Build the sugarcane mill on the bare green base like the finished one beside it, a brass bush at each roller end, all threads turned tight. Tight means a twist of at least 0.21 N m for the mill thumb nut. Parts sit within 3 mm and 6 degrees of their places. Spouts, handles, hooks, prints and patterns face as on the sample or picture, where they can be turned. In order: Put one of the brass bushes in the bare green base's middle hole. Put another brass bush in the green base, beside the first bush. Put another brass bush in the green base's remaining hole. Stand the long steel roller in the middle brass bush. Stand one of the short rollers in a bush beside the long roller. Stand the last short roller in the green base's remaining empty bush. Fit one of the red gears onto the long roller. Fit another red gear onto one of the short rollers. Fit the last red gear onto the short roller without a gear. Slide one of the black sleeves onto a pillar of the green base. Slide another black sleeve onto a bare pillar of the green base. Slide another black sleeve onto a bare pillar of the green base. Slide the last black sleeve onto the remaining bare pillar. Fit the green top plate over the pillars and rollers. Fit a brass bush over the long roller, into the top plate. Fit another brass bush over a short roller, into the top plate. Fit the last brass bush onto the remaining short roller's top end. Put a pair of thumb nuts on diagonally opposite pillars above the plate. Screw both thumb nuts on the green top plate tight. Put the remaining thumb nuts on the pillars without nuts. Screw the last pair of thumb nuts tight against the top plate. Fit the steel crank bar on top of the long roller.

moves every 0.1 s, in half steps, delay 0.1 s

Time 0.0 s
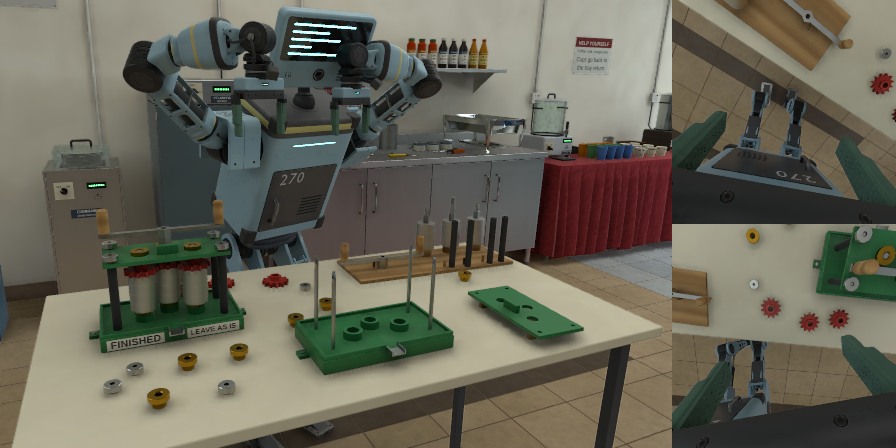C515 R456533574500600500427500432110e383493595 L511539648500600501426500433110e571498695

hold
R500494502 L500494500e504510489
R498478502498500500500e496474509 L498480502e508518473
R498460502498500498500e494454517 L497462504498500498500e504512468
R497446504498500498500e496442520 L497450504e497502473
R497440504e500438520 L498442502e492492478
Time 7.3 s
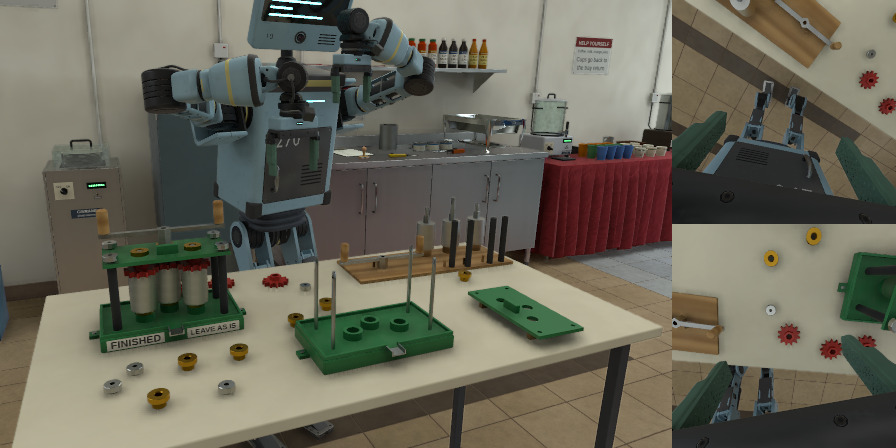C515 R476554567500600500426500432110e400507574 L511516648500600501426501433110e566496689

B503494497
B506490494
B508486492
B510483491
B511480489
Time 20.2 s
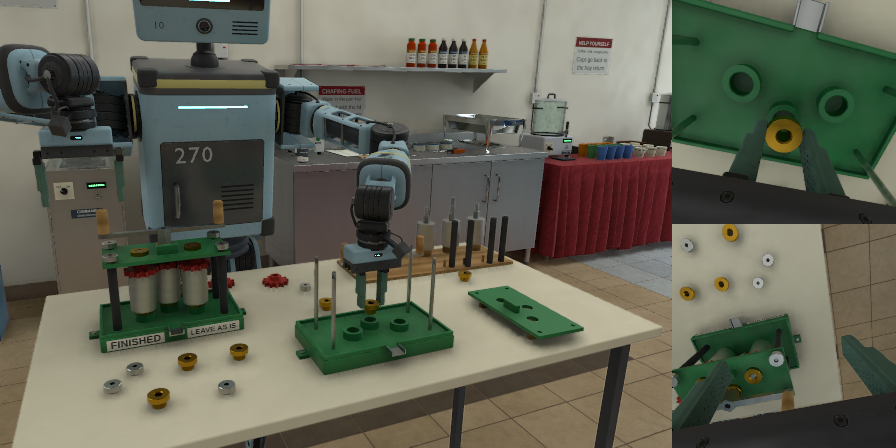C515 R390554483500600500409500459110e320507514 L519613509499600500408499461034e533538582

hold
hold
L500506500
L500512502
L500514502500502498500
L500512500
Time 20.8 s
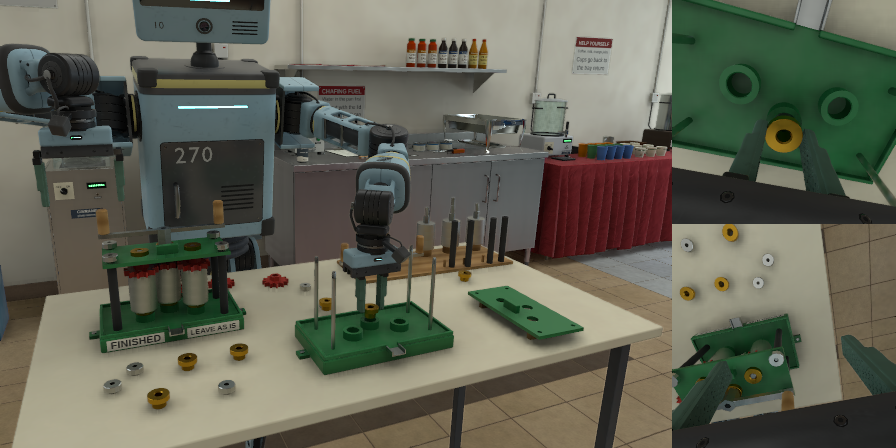C515 R390554483500600500409500459110e320507514 L519616509499600500408499461034e533539582

L500514500500500500500
L500514500
L500516500
L500520500
L500522500
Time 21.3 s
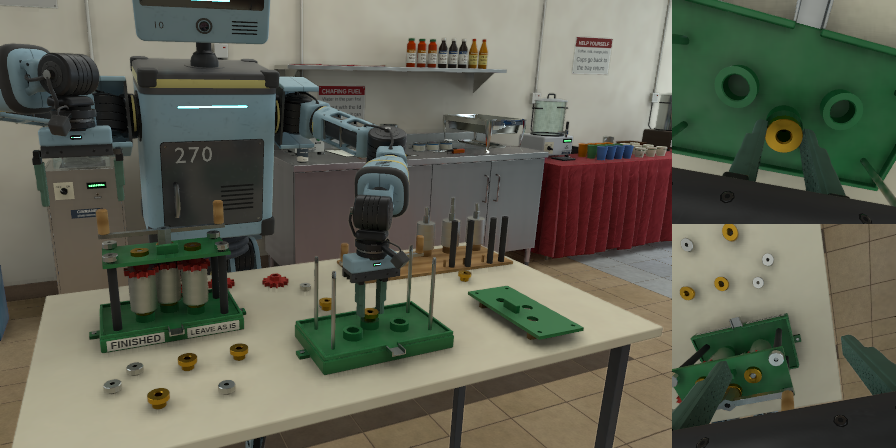C515 R390554483500600500409500459110e320507514 L519618509499600499408499461034e532541582

L500524500
L500526500
L500526500
hold
hold
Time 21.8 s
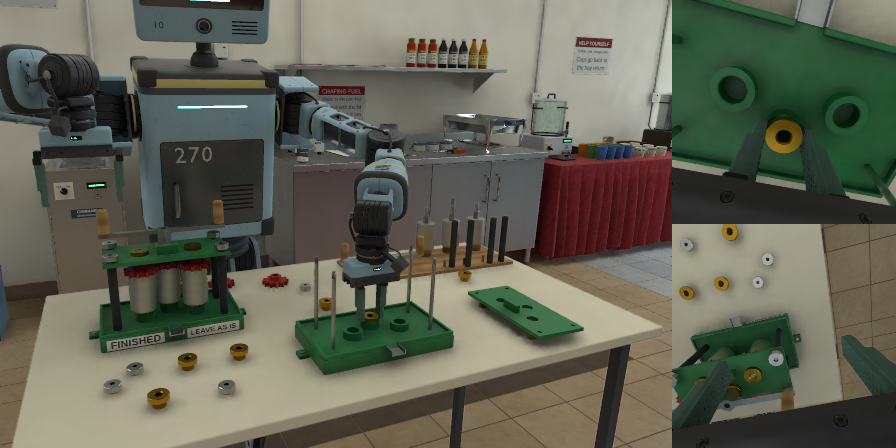C515 R390554483500600500409500459110e320507514 L519620509499600499408499461034e531542582

L500518502
hold
L500516502
L500510502
L500504502500500500512
L500502500
hold
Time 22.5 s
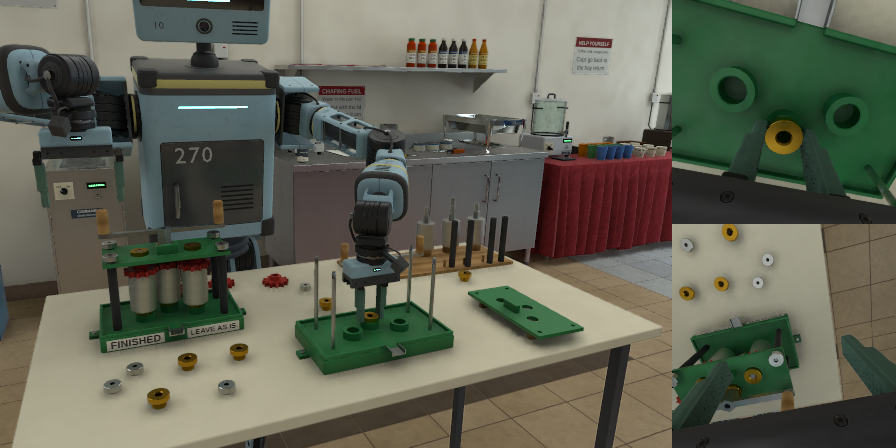C515 R390554483500600500409500459110e320507514 L519621509500600499408499461046e532542582

hold
L500494502
L500482502
L497466505
L485456523500498500500
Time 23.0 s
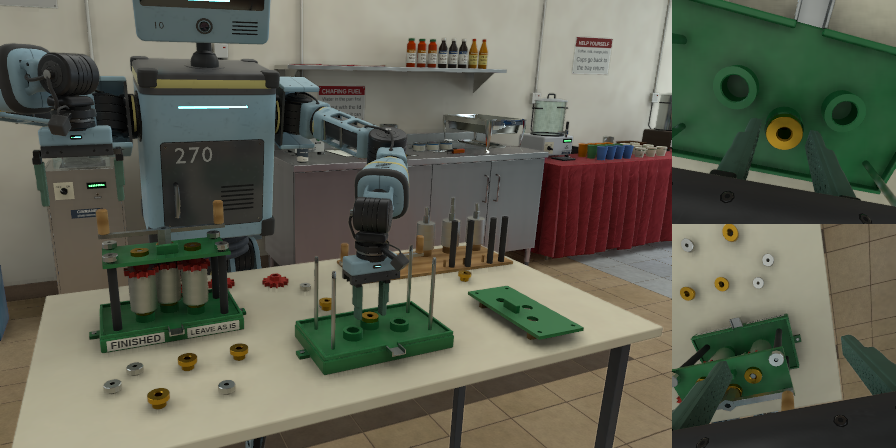C515 R390554483500600500409500459110e319507514 L518616509500600499408499461046e533540583

L470456547502498500506
L458470567502496500500e539474541
L449488581e537482546
L443502588500496500500e531494547
L446510585500496502500e524502542
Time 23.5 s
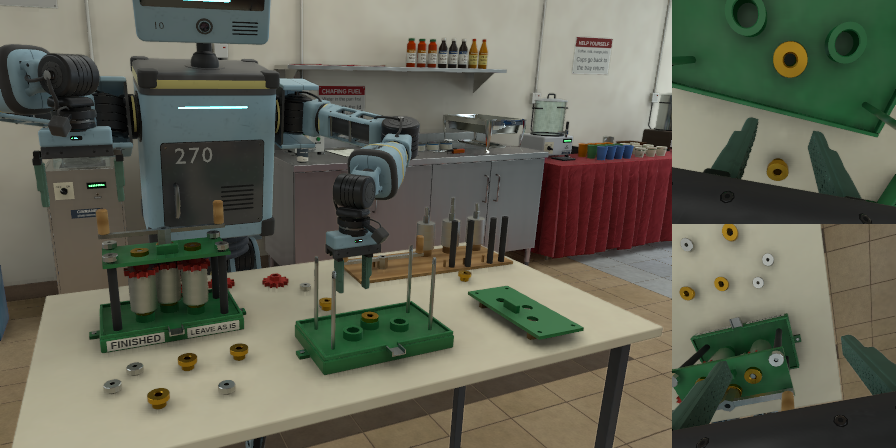C515 R390554483500600500409500459110e319507514 L507609528500600499409500458052e543534594

L446522583502496502500
L451534578502496500500
L462542558
L476546536500498502500
L488542518
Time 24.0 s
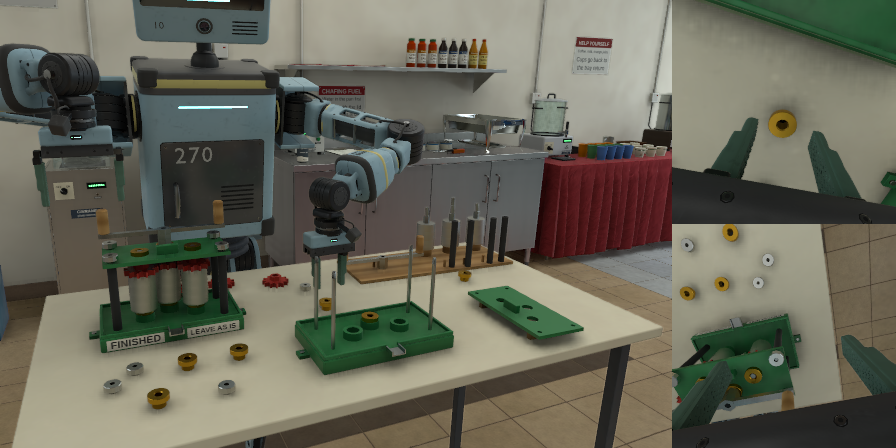C515 R390554483500600500409500459110e319507514 L495618546499600499411499455052e546539600

L496530507
L500516502
L500506500
hold
hold
L500512500502496498500
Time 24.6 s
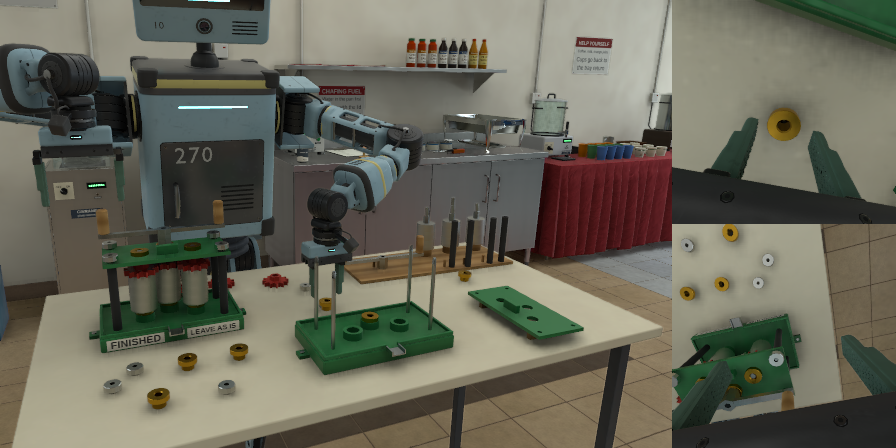C515 R390554483500600500409500459110e319507514 L495623547499600499411498455052e545541601

L500524500502492498500
L500524498500490500500
L500516498
L500510500500496500500
hold
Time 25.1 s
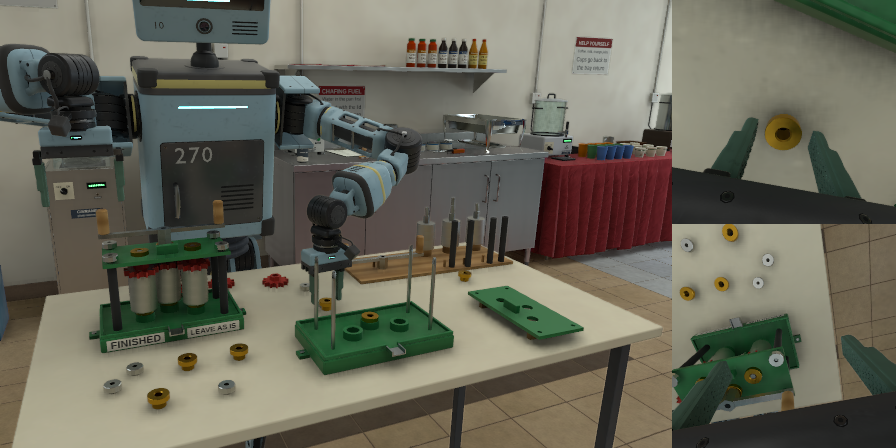C515 R390554483500600500409500459110e320507514 L495627546499600500414499450052e544544600

hold
L500500500500500500460
L500500500500500500460
L500500500500500500460
L500500500500500500465
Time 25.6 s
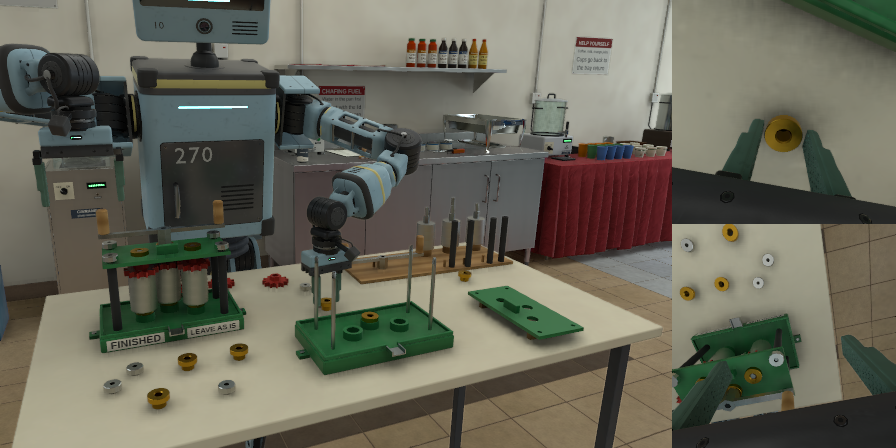C515 R390554483500600500409500459110e320507514 L495628546499600500414499449036e544544600

hold
hold
L500480498
L505460495
L518444483
L533436470500498500500
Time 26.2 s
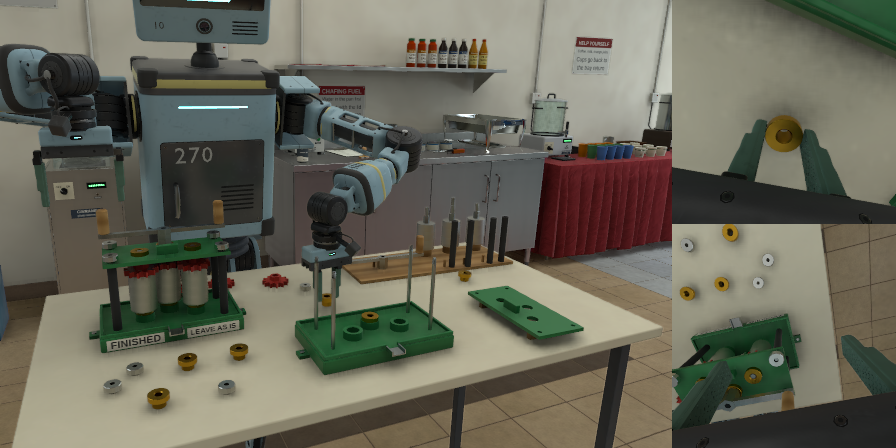C515 R390554483500600500409500459110e320507514 L496622546499600500414499449035e545540600

L548436453500494500500
L557444442500494500500
L562452435500494500500e495470483
L567456434500494500500
L567460434500494500500
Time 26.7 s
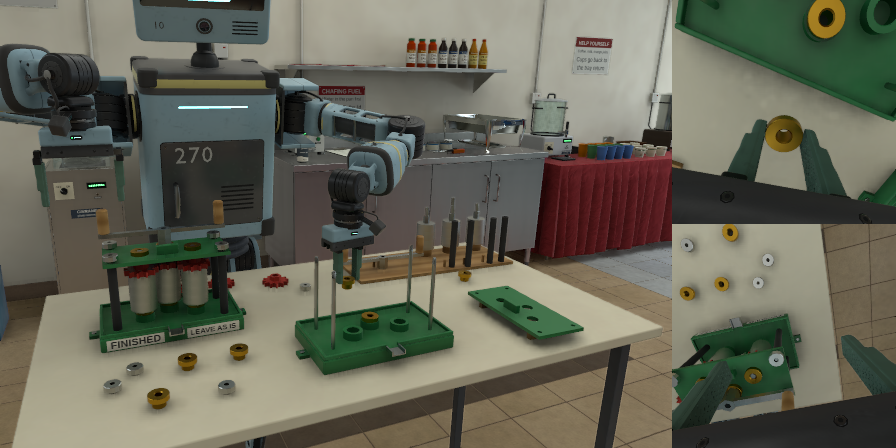C515 R390554483500600500409500459110e320507514 L511606531499600500416499445035e545532597

L567464434500494500500
L569472432500492500500
L567484434500492498500
L556512444498494498500
L544538456
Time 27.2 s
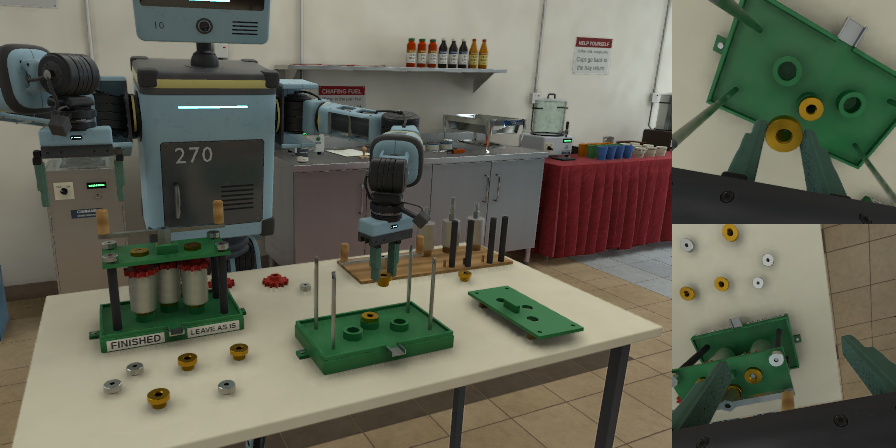C515 R390554483500600500409500459110e320507514 L529599512499600500420499440035e538532587

L528556473
L515558489
L505548497500498500500
L500534500500498500500
L500518500
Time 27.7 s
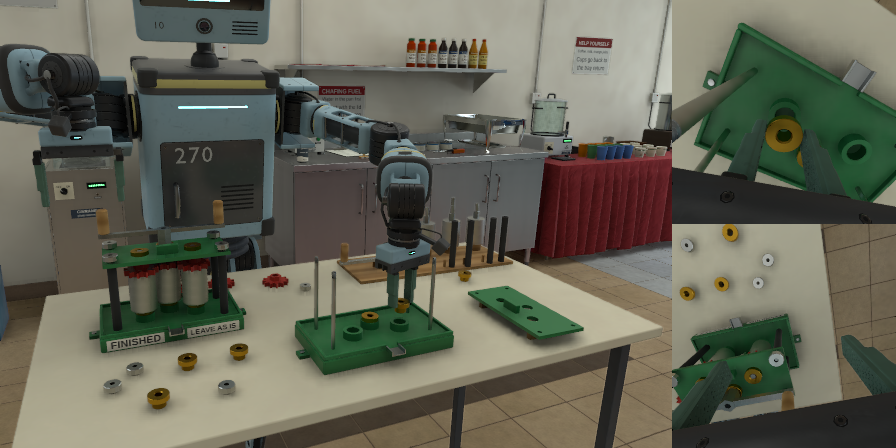C515 R390554483500600500409500459110e320507514 L534612507499600500421499438035e533539582

hold
hold
hold
L498504500
L498510500
L498512500
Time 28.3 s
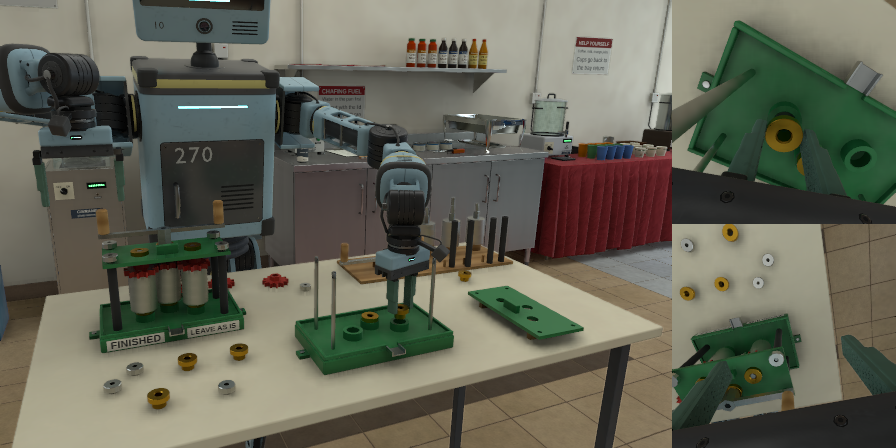C515 R390554483500600500409500459110e320507514 L534615507499600500421499438035e532540582

L500512500
L500514500
L500514500
L500514500
L500520500
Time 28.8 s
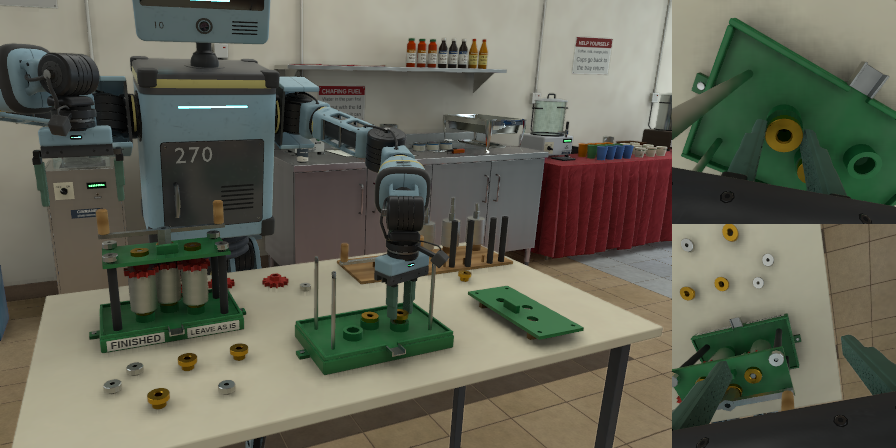C515 R390554483500600500409500459110e320507514 L534617507499600500421499438035e531541581

L500522502
L500524502
L500528502
L500528500
hold
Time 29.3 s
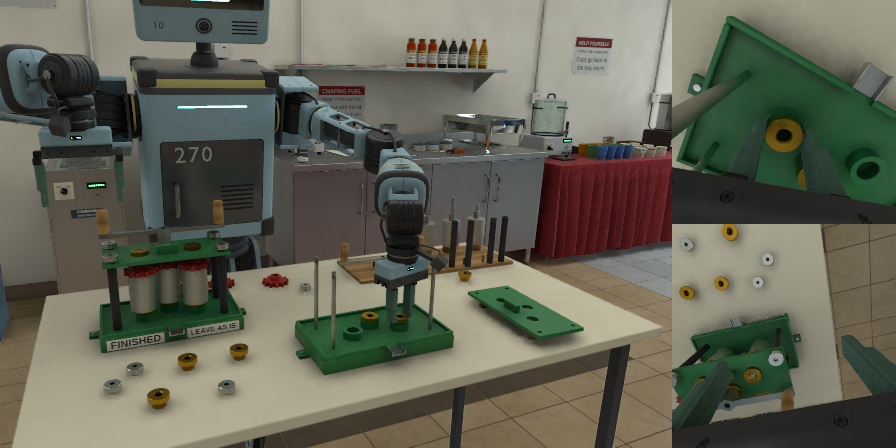C515 R390554483500600500409500459110e320507514 L534620507499600499421499438035e530542581

hold
hold
L500508502
L500502502500500500512
L500500500
hold
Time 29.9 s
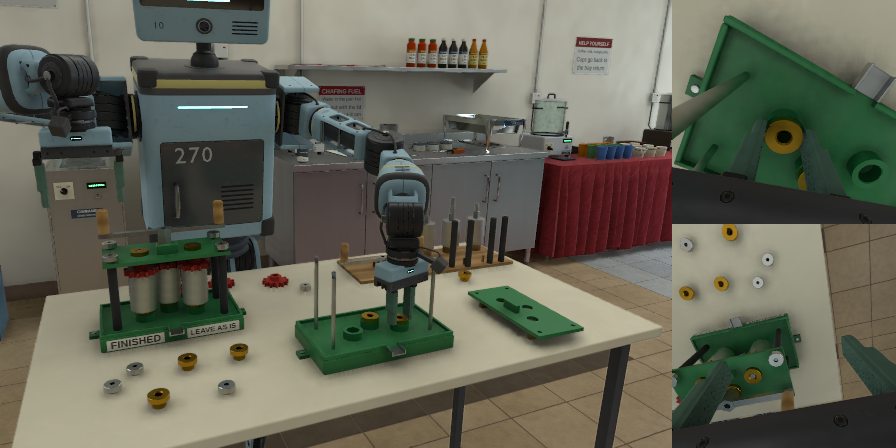C515 R390554483500600500409500459110e320507514 L534620507499600500421499439047e531542581

hold
L500496502
L500482502
L504460501
L511436506500498500500
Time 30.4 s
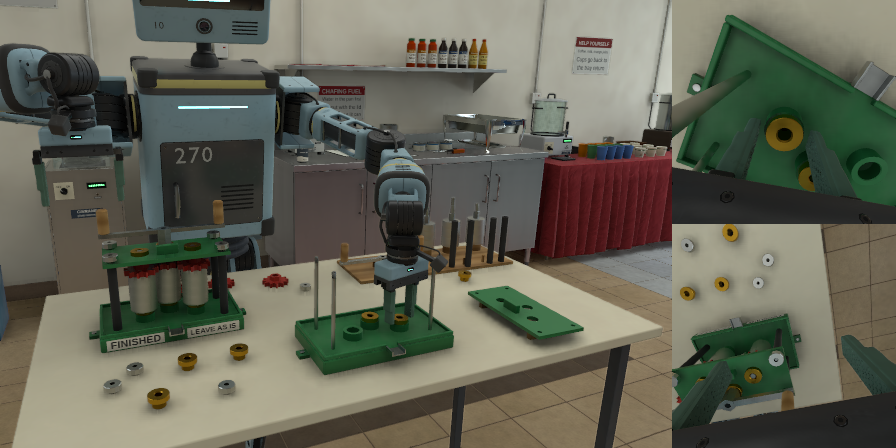C515 R390554483500600500409500459110e319507514 L534617507500600499421499439047e532540582

L523422517500494500500
L545422532500492500500
L562436545502494500505
L574458556502494502500
L581476562500492502500
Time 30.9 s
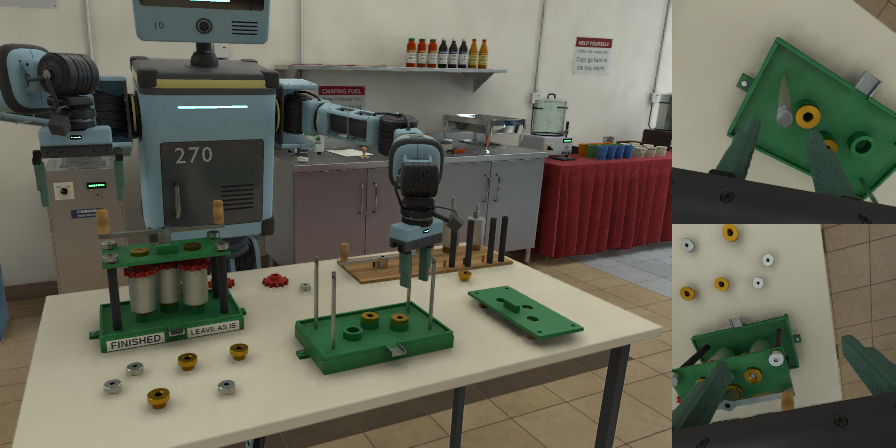C515 R390554483500600500409500459110e320507514 L545598515500600500424500435047e543531593

L584490568500490500500
L579498571500492500500e531490559
L575508574500492500500e528492561
L572512578500490500500
L564522585502490500500
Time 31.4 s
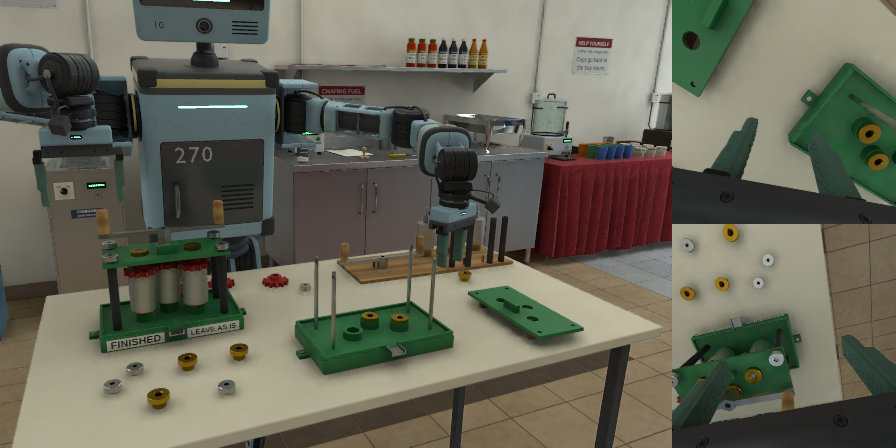C515 R390554483500600500409500459110e320507514 L567597534499600499430499429052e551529611

L558520587500492500500
L551524592500492498500
L544526595500492498500
L535528597500490500500
L531528598500490500500
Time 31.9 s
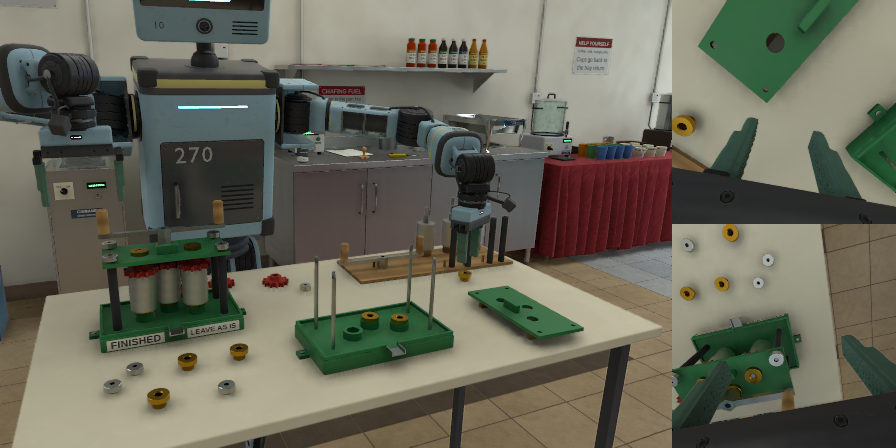C515 R390554483500600500409500459110e319507514 L582604559500600499436499423052e555530632

L527530599502492500500
L521532598500492500500
L517538597500492500500
L514540591500492500500
L511542574500494500500
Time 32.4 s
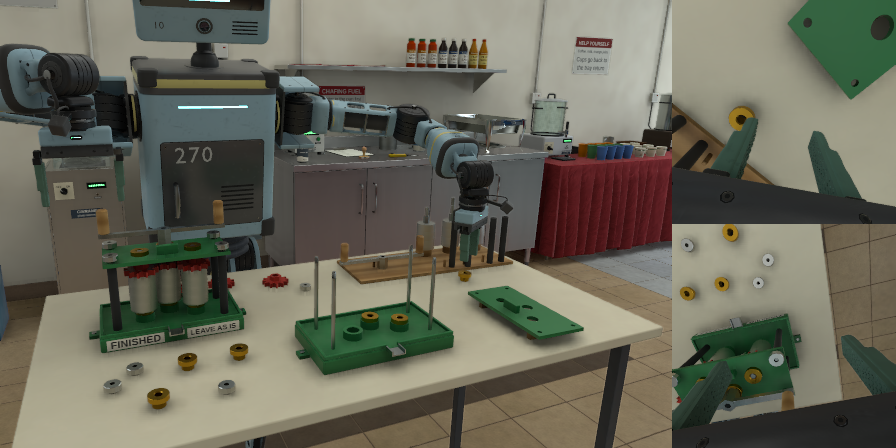C515 R390554483500600500409500459110e319507514 L588613585500600499443499418052e555530652

L507542555500496500500
L504538529
L502532513502498500500
L500518502
hold
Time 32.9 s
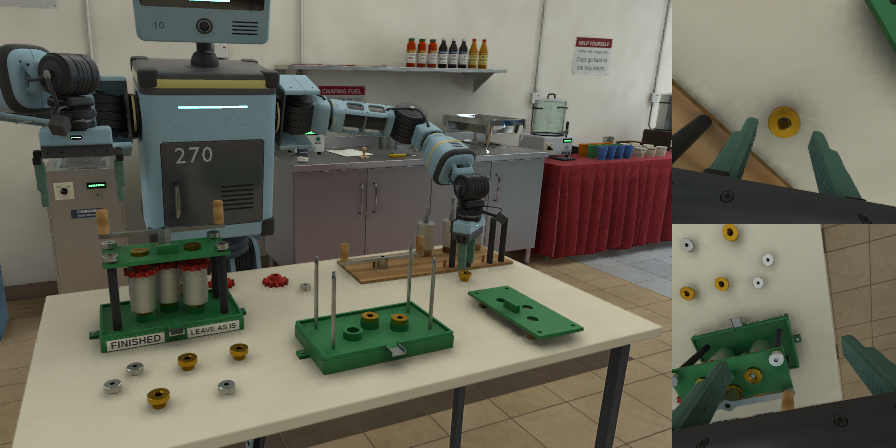C515 R390554483500600500409500459110e319507514 L589623596500600500446500416052e554531654

hold
L500510498
L500522498498498500500
L500524498
L500518500500498502500
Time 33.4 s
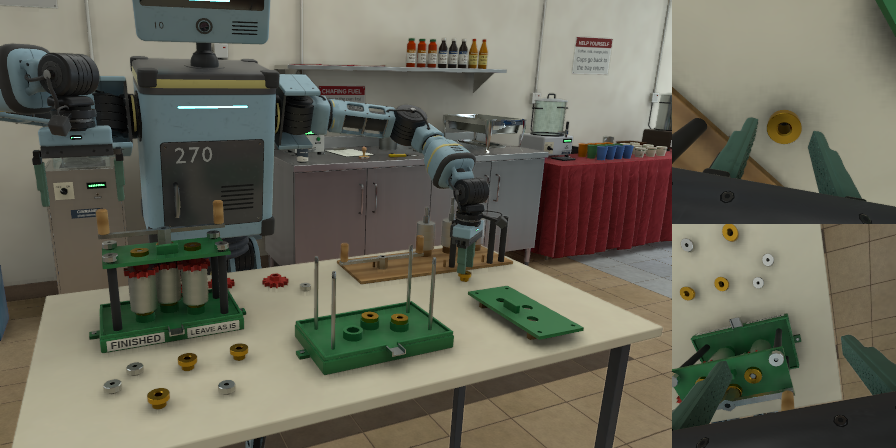C515 R390554483500600500409500459110e320507514 L589626595500600499446499416052e554532653

L500510500
hold
hold
L500500500500500498460
L500500500500500498460
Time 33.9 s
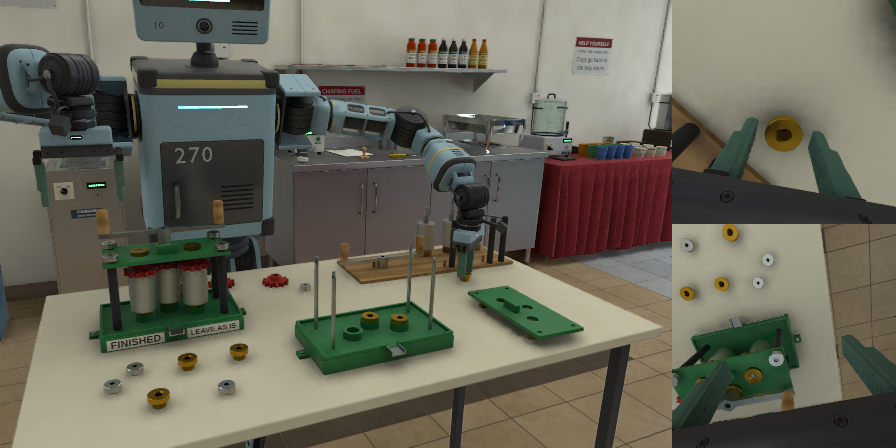C515 R390554483500600500409500459110e320507514 L589628595499600499447499415047e554533652

L500500500500500500460
L500500500500500500465
hold
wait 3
L498480500
L493460496500502500500
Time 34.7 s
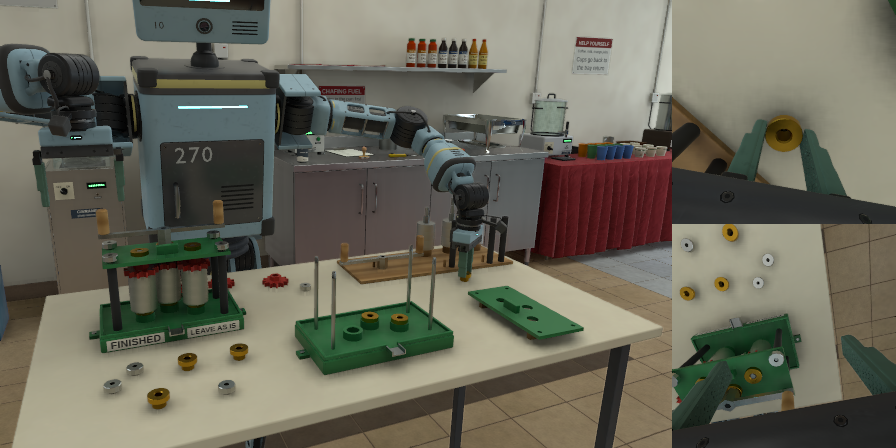C515 R390554483500600500409500459110e320507514 L589627595500600499447499415035e554532653

L471446484500506500500
L445444470500510502500
L426450460500514500500
L416462452500518500500
L411474447500520500500
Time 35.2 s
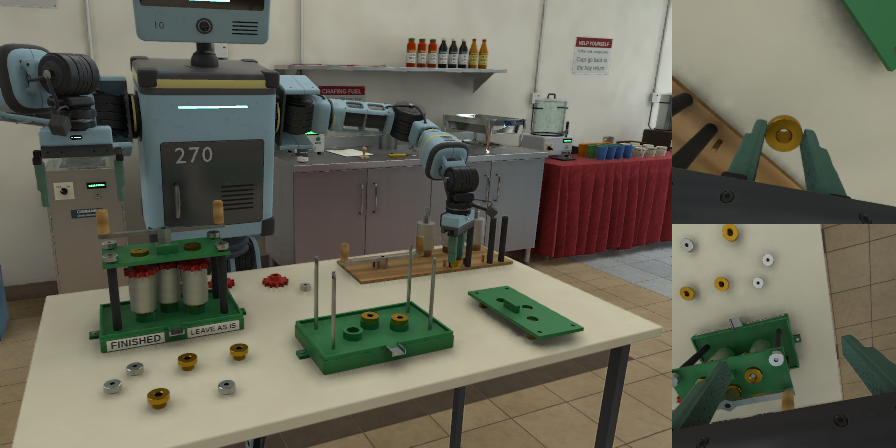C515 R390554483500600500409500459110e320507514 L576614588500600499439499421035e554529657

L411480445500520502500e506498473
L414482444500518502500e508498461
L414480440500520500500
L415484436502520500500
L420480431500520500500
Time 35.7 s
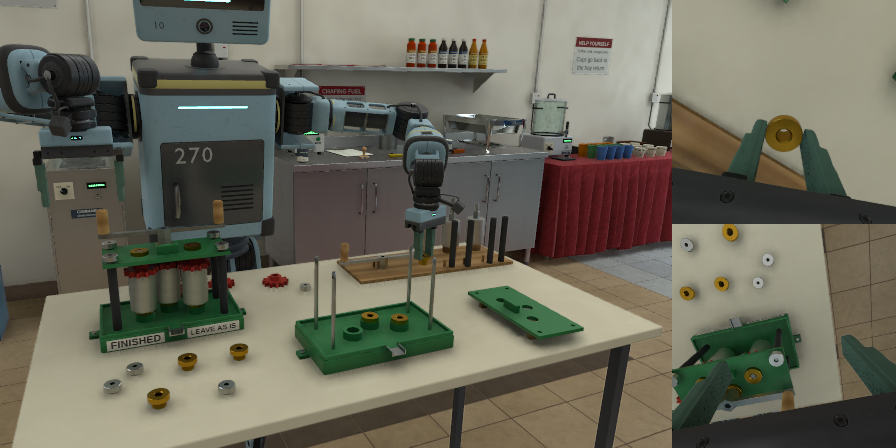C515 R390554483500600500409500459110e320508513 L552608573500600499425499434035e555529645

L423480427500520502500
L428482424500520502500
L433482419500520500500
L440480416500520500500e486498407
L444480413500520500500e480494406
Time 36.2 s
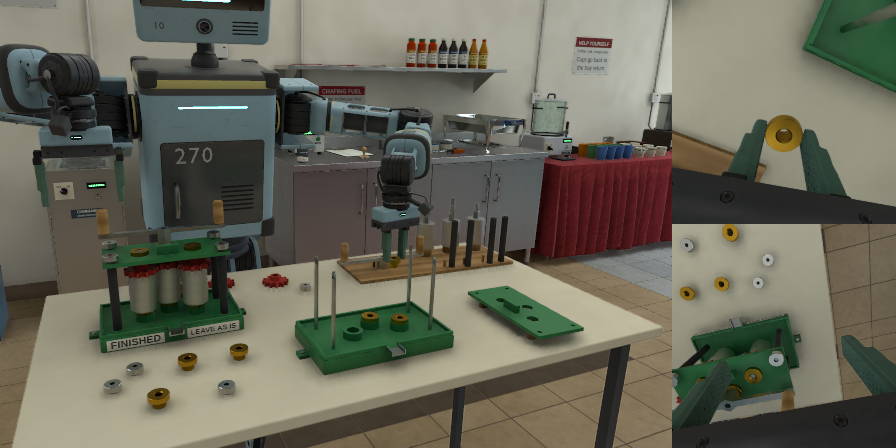C515 R390554483500600500409500459110e320507514 L532603552499600500414499449035e554531622

L449480408498522500500
L452484406500520500500
L456480403500520500500
L462482405498520500500
L465484401498520500500
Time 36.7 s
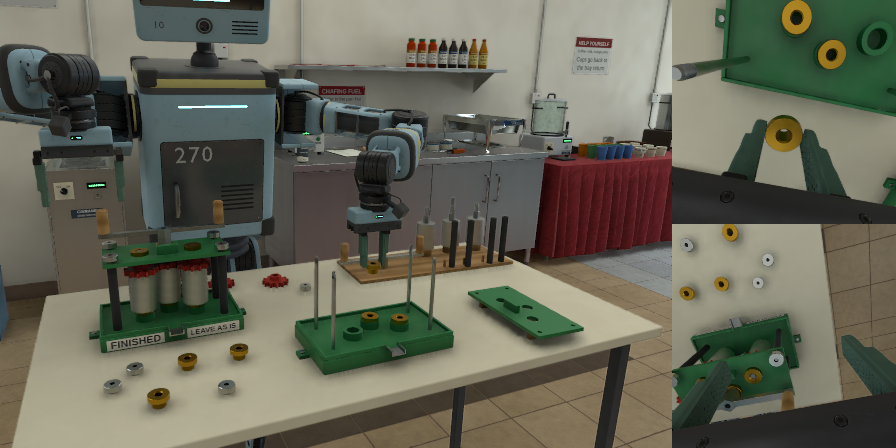C515 R390554483500600500409500459110e320507514 L519598527499600500406499467035e545531596

L467492399498518500500
L469504402500518500500
L475528413500516500500
L480550429498514500500
L489564455498510500500
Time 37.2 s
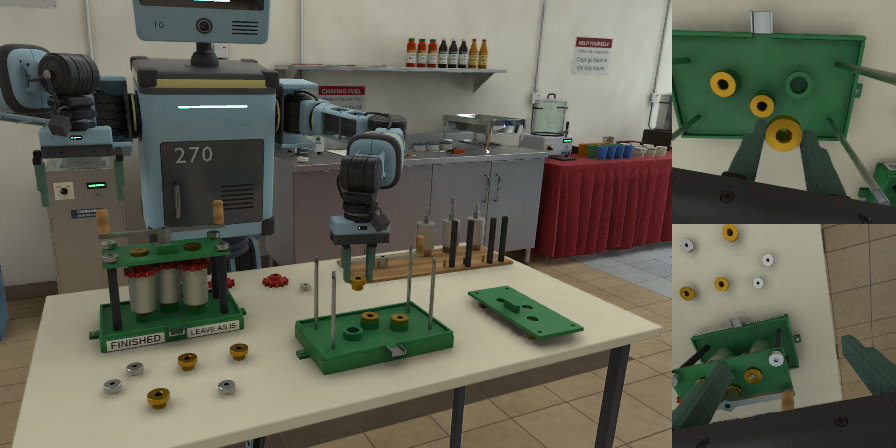C515 R390554483500600500409500459110e320507514 L510600501499600500401499483035e526534575

L497564477
L501552494
L502536500
L502518500
hold
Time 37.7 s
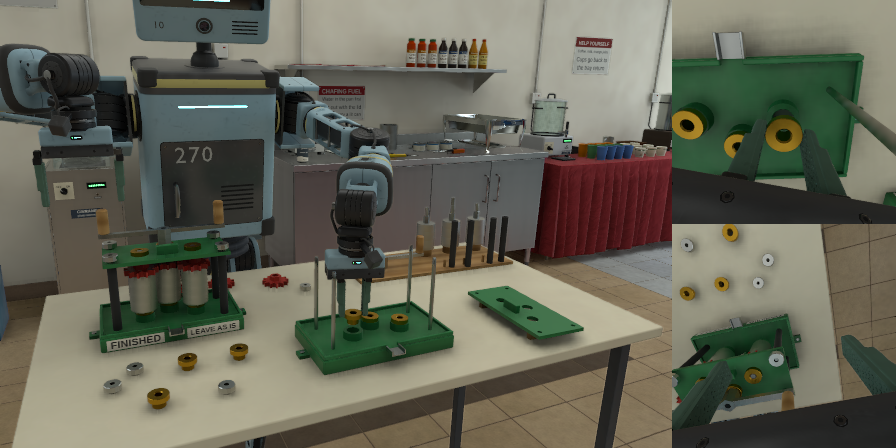C515 R390554483500600500409500459110e320507514 L509613496499600499401499486035e520541572

hold
hold
L502506500500500498500
L502512500
L500514500
L500512500
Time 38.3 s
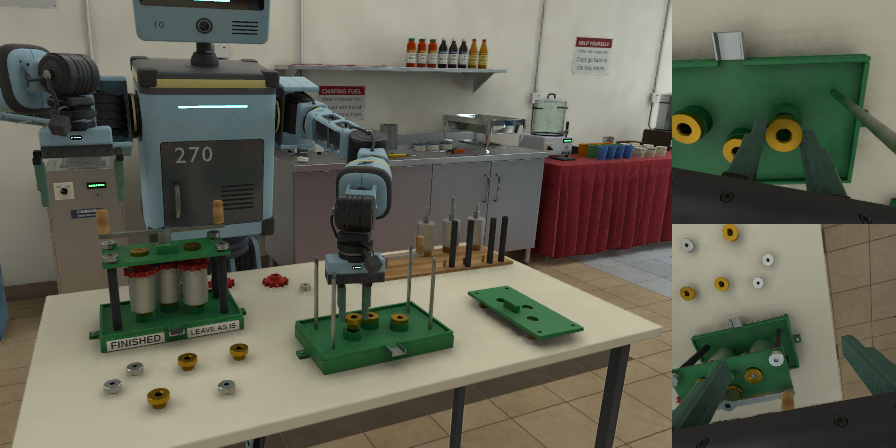C515 R390554483500600500409500459110e320507514 L509615496500600499401500486035e519542571

L500512500
L500512500
L500516500
L500520500
L502522500
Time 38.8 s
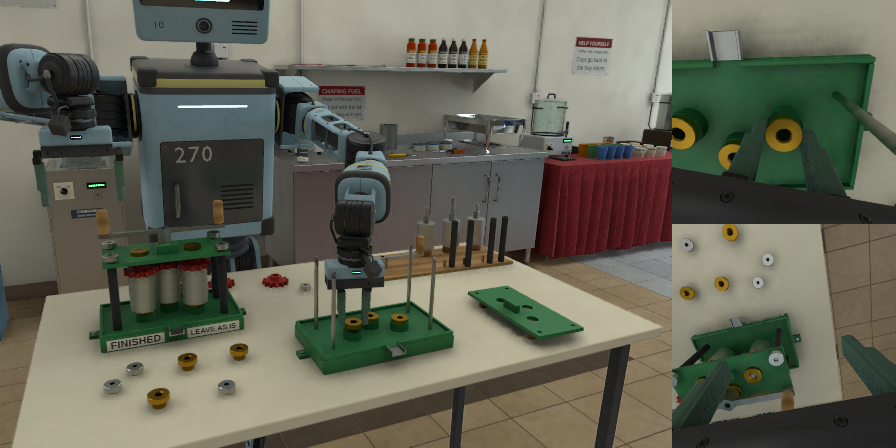C515 R390554483500600500409500459110e320507514 L509617496500600499401500486035e518543571

L502524502
L500528502
L500528502
L500522500
hold
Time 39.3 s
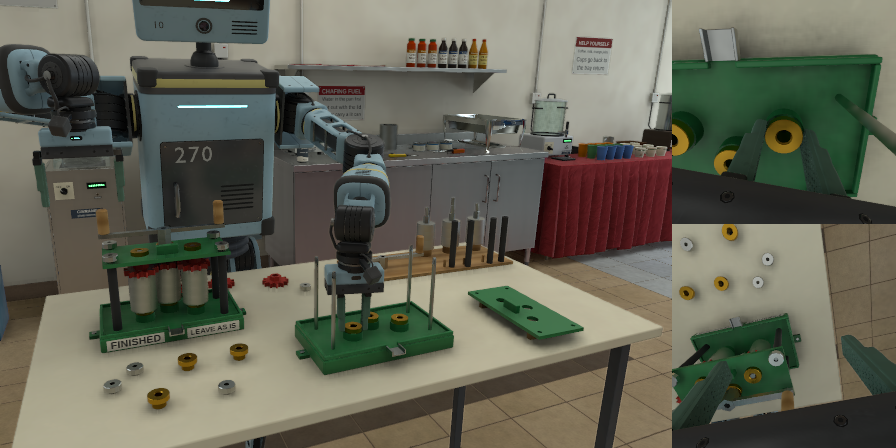C515 R390554483500600500409500459110e320507514 L509620496500600499401500486035e517544571

hold
hold
L502508500
L502502500502502500512
hold
hold
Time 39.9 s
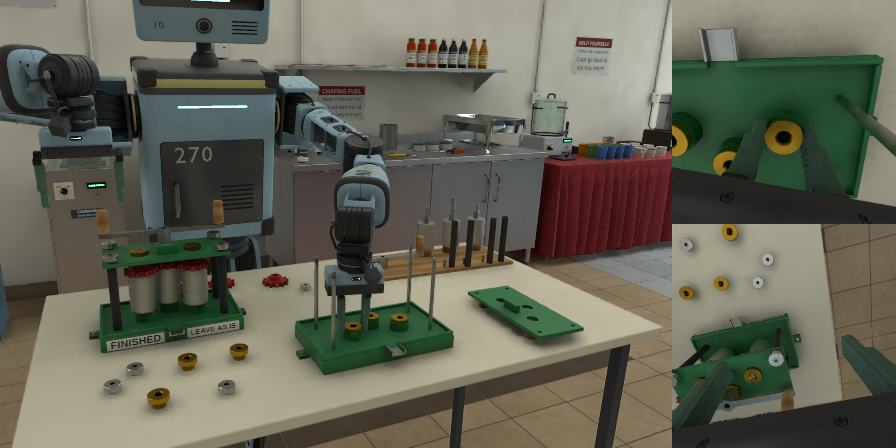C515 R390554483500600500409500459110e320507514 L510620496500600500401500486043e517544571

hold
L498496500
L500480502500498500500
L503460507500496500500
L513444525500492500500
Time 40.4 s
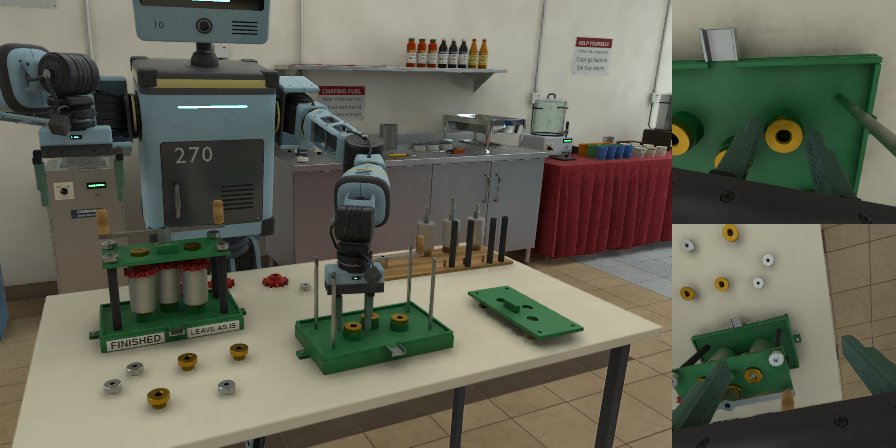C515 R390554483500600500409500459110e319507514 L510617496500600499401500485047e520542572

L523436546500486500500
L535440566500482500500
L541448580500480500500
L545456589502478500500
L545462589502476500487
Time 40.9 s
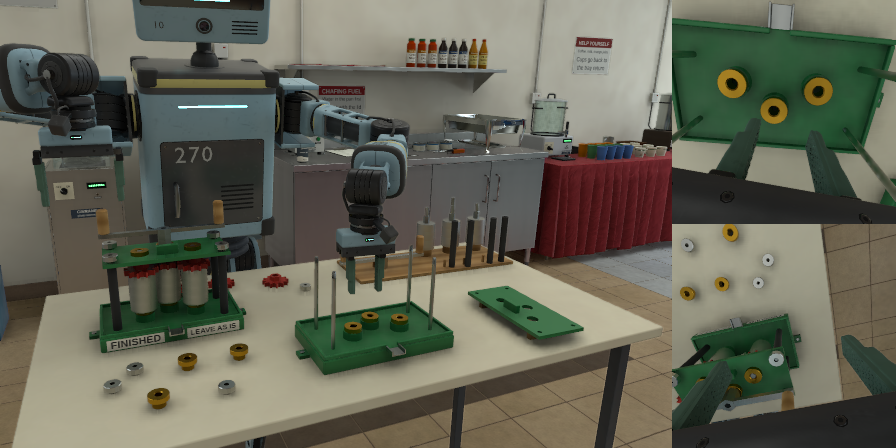C515 R390554483500600500409500459110e320507514 L518601512501600499404500471047e540533589

L547468591502476500500e558474587
L548470594500478502500
L548474594500478502500
L549474592502476500500
L549476592502476500500
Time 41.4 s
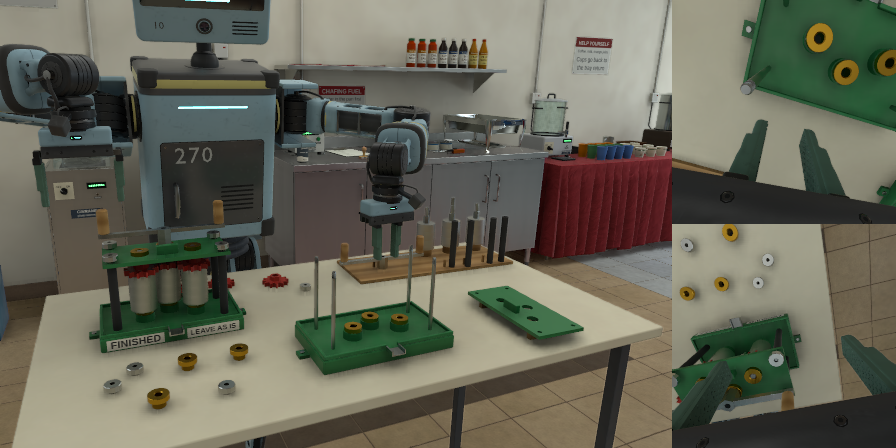C515 R390554483500600500409500459110e319507514 L531593538500600499413499450034e553527615

L547478591502478500500
L548480594502478500500
L548482594502478500500
L548482594500476500500
L548482594500476500500
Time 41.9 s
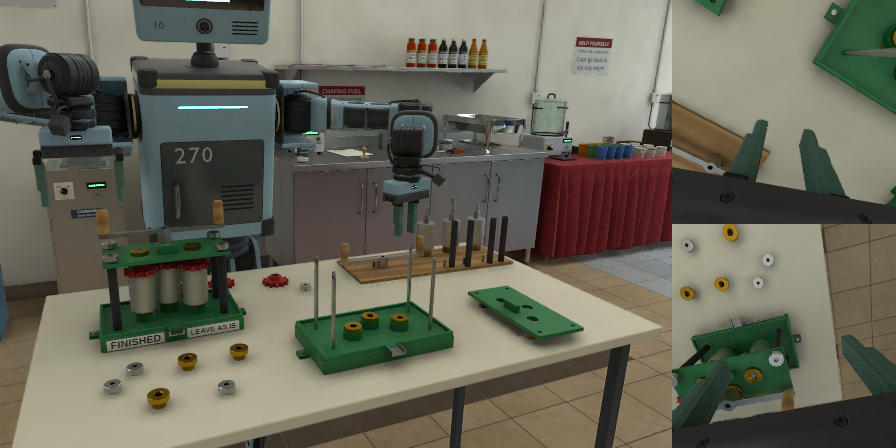C515 R390554483500600500409500459110e319507514 L544587563500600500426500433034e556525642

L548484594502478500500
L548484594502478500500
L548484594500476500500
L548486594500476500500
L548486596502478500500
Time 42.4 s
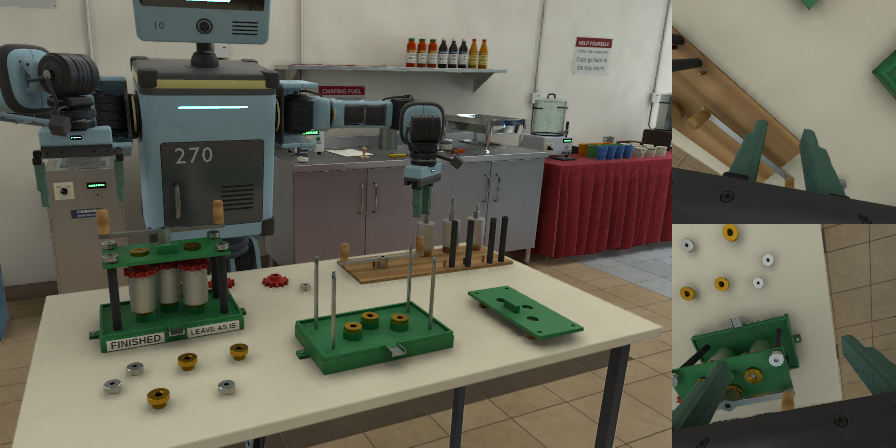C515 R390554483500600500409500459110e319507514 L558582588500600499443499418034e550523668

L546486593502478500500e467502573
L548486594500476500500
L551488592500476500500
L548490594502478500500
L548488594500478500500
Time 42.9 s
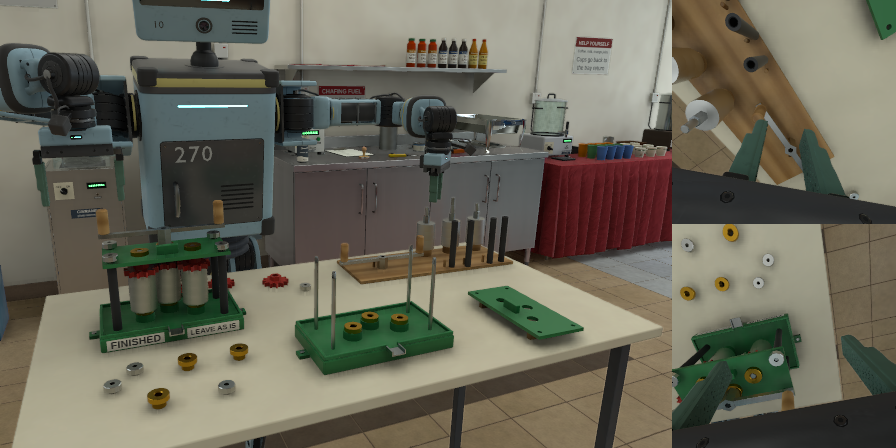C515 R390554483500600500409500459110e320507514 L571579614500600500462499408034e540524687

L550490594500476500500
L548494594500476500500e468504536
L547498591500478498500e471506531
L546504587502478498500e477504524
L540510575502482500500
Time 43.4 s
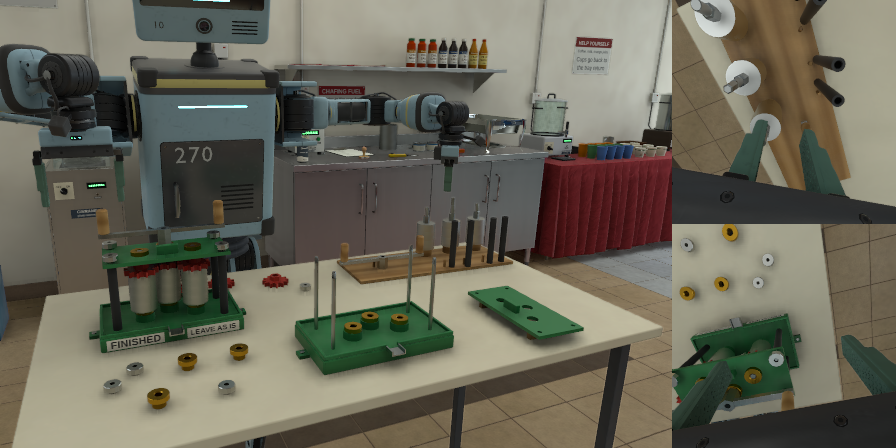C515 R390554483500600500409500459110e320507514 L585577639500600499483499401034e531524697

L529518559500486500500
L517524536500490500500
L509524514
L504516503
hold
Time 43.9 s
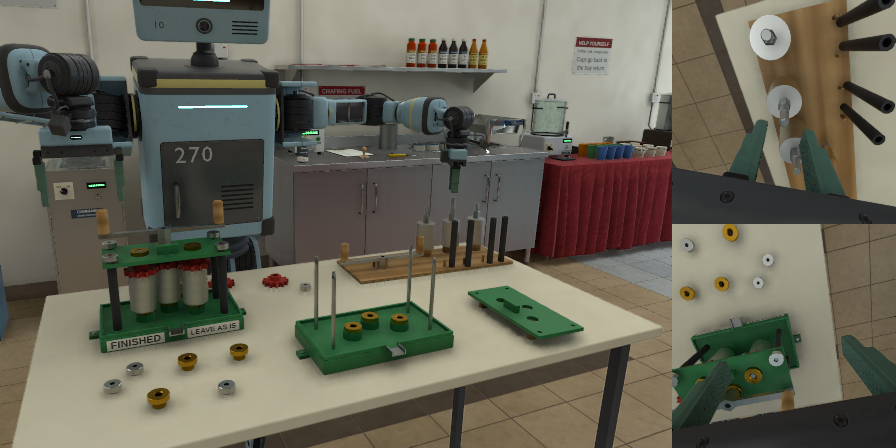C515 R390554483500600500409500459110e320507514 L591582650500600499492499400034e530524698

hold
hold
L500516500
L500536500500498500500
L500554498e503510496
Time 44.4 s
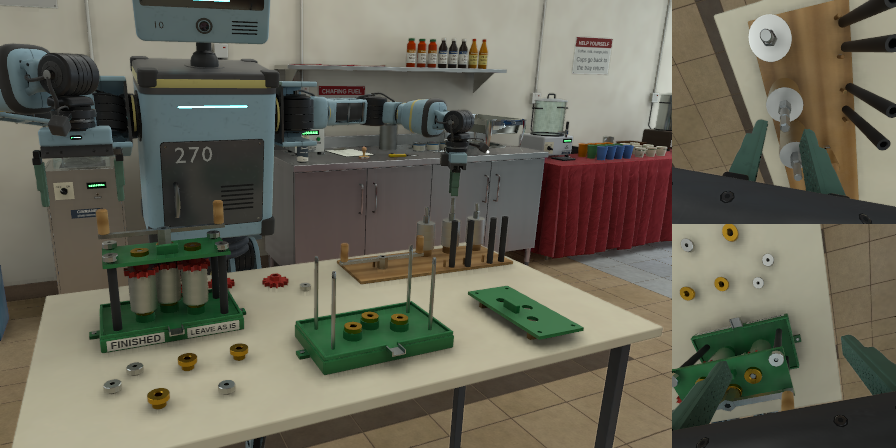C515 R390554483500600500409500459110e320507514 L591586650500600499493499400034e530524698

L500566498e503514496
L500566498
L500554500
L500542502
L500526500
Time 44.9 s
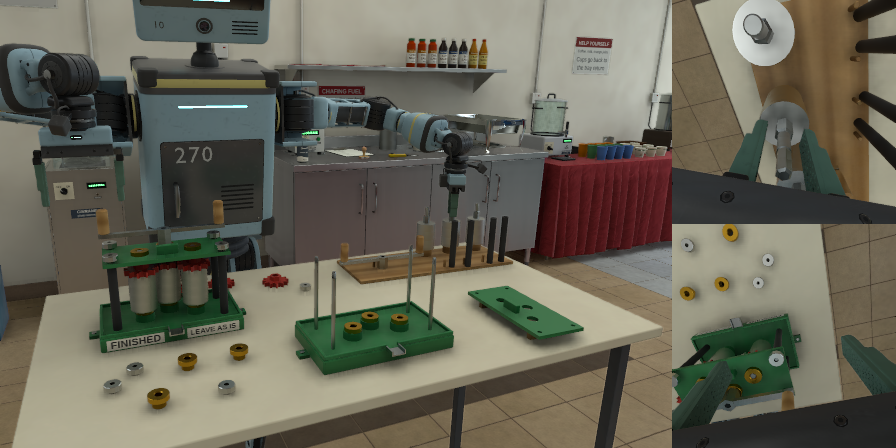C515 R390554483500600500409500459110e320507514 L591602650500600499493499400034e532526696

L500512500
L500504500
hold
L500500500500500498466
hold
